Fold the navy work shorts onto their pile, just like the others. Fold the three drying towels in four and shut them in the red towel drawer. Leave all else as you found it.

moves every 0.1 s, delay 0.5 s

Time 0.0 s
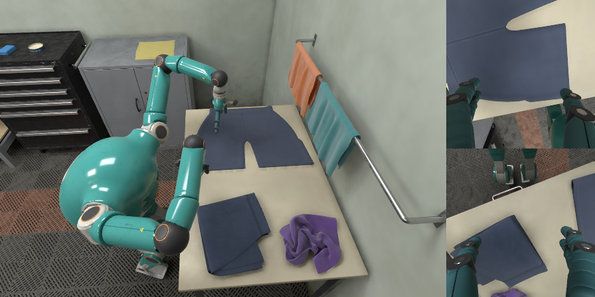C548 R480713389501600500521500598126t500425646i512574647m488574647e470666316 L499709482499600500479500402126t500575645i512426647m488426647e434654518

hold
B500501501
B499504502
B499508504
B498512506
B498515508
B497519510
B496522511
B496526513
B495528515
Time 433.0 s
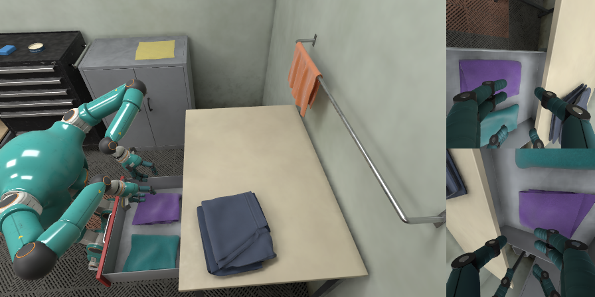C548 R422737392548582532415552493044t500469645i512530646m488530647e382672302 L419738420553585501585447507044t500531645i512470646m488470646e403669489

B500506501
L500500501 B501510502
B501513503
B501516504
B502520504
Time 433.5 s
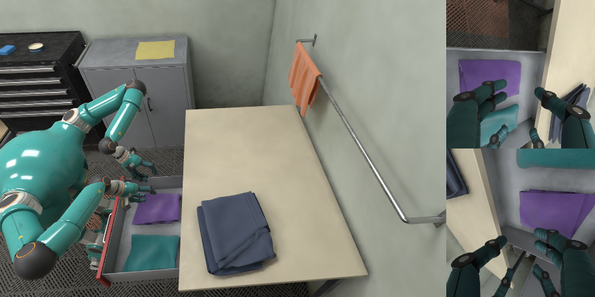C548 R422737393548581532415553493044t500469645i512530646m488530647e382672302 L419738420553585501584447507044t500531645i512470646m488470646e403669490

B502523504
B502527505
B502529506
B502532507
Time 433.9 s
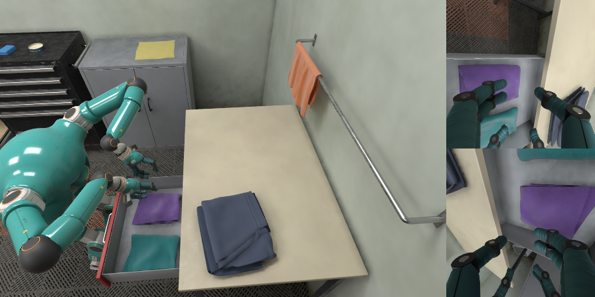C548 R423737400548581532416553492044t500469645i512530646m488530647e384672308 L419738427553585502584447508044t500531645i512470646m488470646e403669496

B502533507
B503535507
B503537508
B503539508
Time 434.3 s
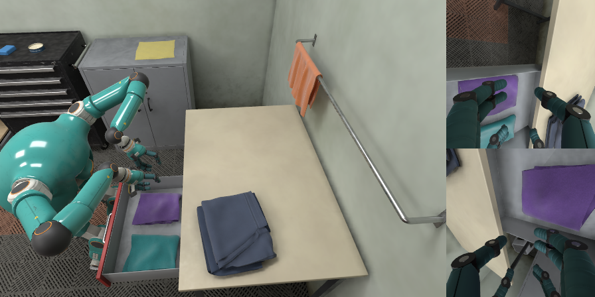C548 R425737414547582533416553491044t500469645i512530646m488530647e387672321 L420738441553585502584447509044t500531645i512470646m488470646e403669508

B502539508
B502539508
B503539509
B503539508
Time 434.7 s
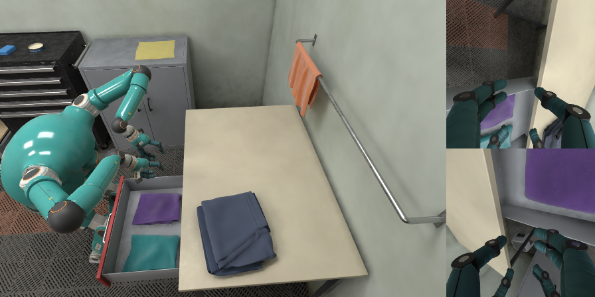C548 R426737429547582534416553489044t500469645i512530646m488530647e391672337 L421738456553585504584447511044t500531645i512470646m488470646e403669526

B503538508
B502537508
B502535508
B502533507
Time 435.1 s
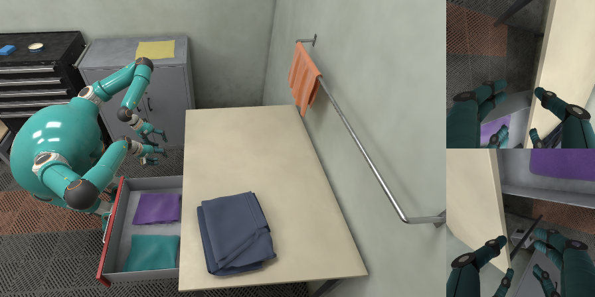C548 R427737449546581535416553487044t500469645i512530646m488530647e394672357 L422738476553585505584447513044t500531645i512470646m488470646e402669545

B503531506
B503529506
B502527506
B501524505
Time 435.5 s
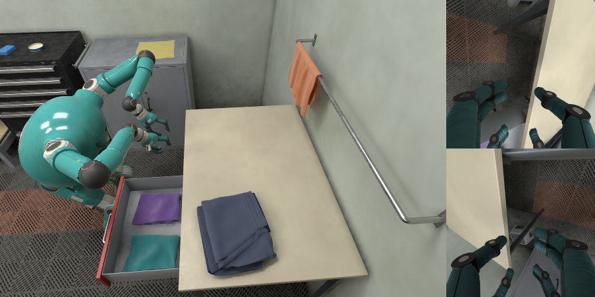C548 R428737468545582536417553485044t500469645i512530646m488530647e397672375 L422738495553585506583447515044t500531645i512470646m488470646e400669563

B501520504
B501516503
B501513503
B501509502
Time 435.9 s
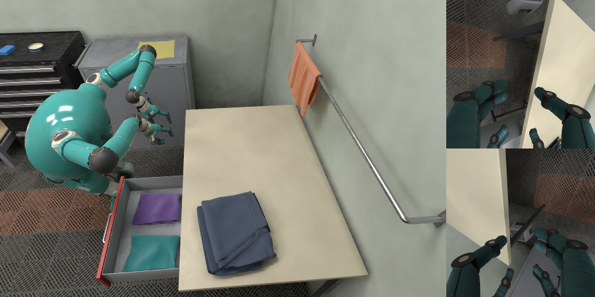C548 R429737483544582537417553483044t500469645i512530646m488530647e399672389 L422738510553585507583447516044t500531645i512470646m488470646e399669578

B501506501
B502502500
B508500500
B519500500
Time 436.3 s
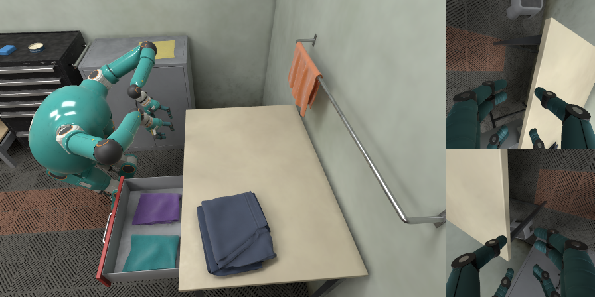C548 R429737493544582538417553482044t500469645i512530646m488530647e400672397 L422738519553585508583447517044t500531645i512470646m488470646e398669586

B531500500
B542501500
B552501500
B559501500
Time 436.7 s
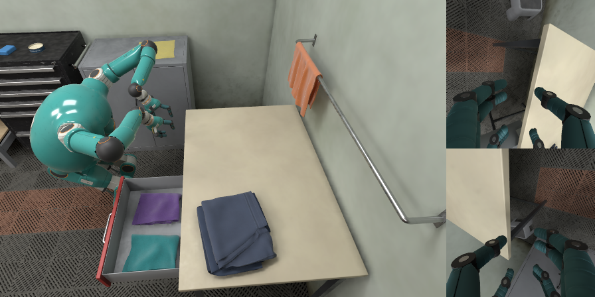C548 R430737494544581538417553482044t500469645i512530646m488530647e402672399 L423738520553585508583447517044t500531645i512470646m488470646e399669588

B563501500
B565501500
B565500500
B563500500
